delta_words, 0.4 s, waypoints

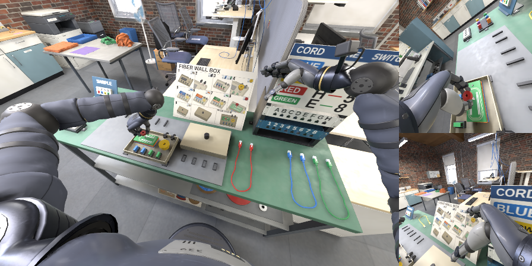R 225 230 422, -71 65 27, 9 -30 95, 96, tips 15 -12 123, 21 106 124, 4 106 125, -13 107 122, -28 104 102. L -271 481 418, 0 100 0, 100 0 4, 18, tips 15 -29 124, 23 -63 125, 6 -62 125, -10 -43 56, -22 -42 51. Base. Camera 563, 0 76 65, 100 0 0

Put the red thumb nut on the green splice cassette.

R left 1 L right 1 down 3 near 1 tipaway 0 close 15t501486497i499507498m500507497r500500500l500500500 B500500500
